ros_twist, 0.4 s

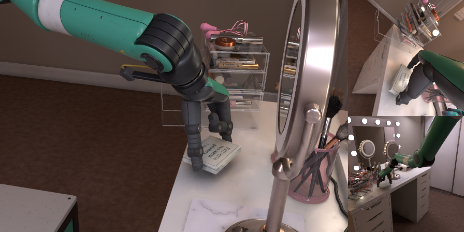R 714 -143 44, 24 -10 -97, 39 92 0, 69, tips 22 -5 154, 22 115 156, 9 54 81. Camera 757 -874 469, -15 88 -45, 98 19 5

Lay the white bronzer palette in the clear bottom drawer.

twist: {linear: {x: -0.060, y: 0.048, z: 0.103}, angular: {x: -0.02, y: 0.01, z: 0.17}}
gripper: {position: 0.054}
thumb: {thumb_x: 0.000, thumb_y: 0.000, thumb_z: 0.000}
index: {index_x: 0.000, index_y: 0.000, index_z: 0.000}
middle: {middle_x: 0.000, middle_y: 0.003, middle_z: -0.002}
